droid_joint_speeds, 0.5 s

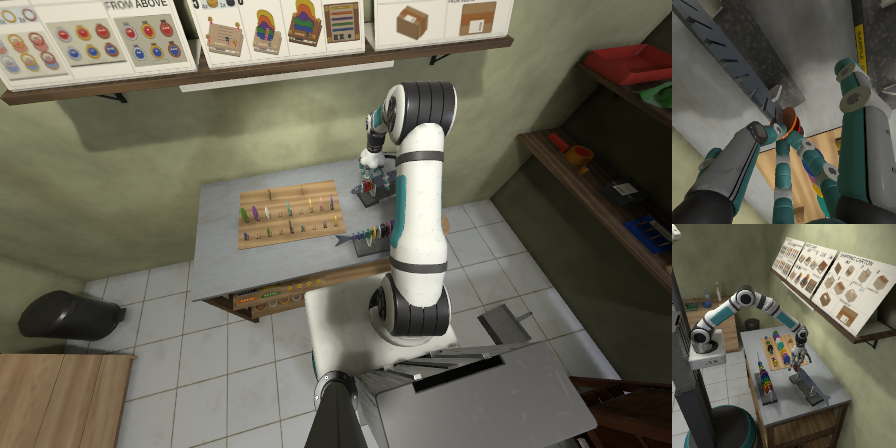R joints 13 45 87 -1 51 -115, 632 -140 157, -6 0 -100, -22 97 1, 3, tips 0 -9 147, 90 -29 145, 6 8 147, -7 8 148, -89 -29 145. Torso joints 766. Base. Head -14 59. Camera 9 170 897, 50 -12 -86, -24 -97 0

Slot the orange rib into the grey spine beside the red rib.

[0.00, -0.02, 0.00, 0.00, 0.02, 0.00, 0.92, 0.000, -0.013, 0.000, 0.017, -0.004, -0.008, 0.006, 0.007, 0.000, -0.006, 0.009, 0.000, -0.017, -0.004, -0.008, 0.000, 0.000, 0.000, 0.000, 0.00, 0.00]
